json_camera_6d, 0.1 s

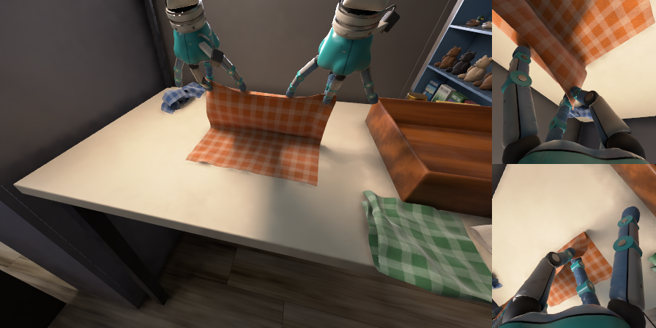R 165 -136 391, 9 47 88, -23 87 -44, 0, tips 0 -6 125, 83 0 119, 0 2 126, -75 0 122. L -84 -180 442, 10 47 88, -20 87 -45, 0, tips 0 2 124, 78 0 121, 0 -6 127, -76 0 122. Base. Head 14 40. Camera 280, 0 -76 -65
{"right": {"position": [0.165, -0.136, 0.391], "rotation": [0.970, 0.160, -0.183, -0.227, 0.867, -0.444], "gripper": 0.000, "thumb": [0.000, -0.006, 0.125], "index": [0.083, 0.000, 0.119], "middle": [0.000, 0.002, 0.126], "ring": [-0.075, 0.000, 0.122]}, "left": {"position": [-0.084, -0.180, 0.442], "rotation": [0.975, 0.130, -0.181, -0.200, 0.871, -0.448], "gripper": 0.000, "thumb": [0.000, 0.002, 0.124], "index": [0.078, 0.000, 0.121], "middle": [0.000, -0.006, 0.127], "ring": [-0.076, 0.000, 0.122]}, "base": [0.000, 0.000, 0.000], "head": [0.248, 0.701]}

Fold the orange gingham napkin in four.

{"right": {"position": [0.164, -0.128, 0.394], "rotation": [0.970, 0.160, -0.184, -0.227, 0.866, -0.445], "gripper": 0.000, "thumb": [0.000, 0.013, 0.113], "index": [0.084, 0.000, 0.118], "middle": [0.000, -0.025, 0.110], "ring": [-0.075, 0.000, 0.122]}, "left": {"position": [-0.085, -0.174, 0.448], "rotation": [0.975, 0.131, -0.181, -0.200, 0.872, -0.447], "gripper": 0.000, "thumb": [0.000, -0.015, 0.114], "index": [0.078, 0.000, 0.121], "middle": [0.000, 0.021, 0.110], "ring": [-0.076, 0.000, 0.122]}, "base": [0.000, 0.000, 0.000], "head": [0.248, 0.699]}
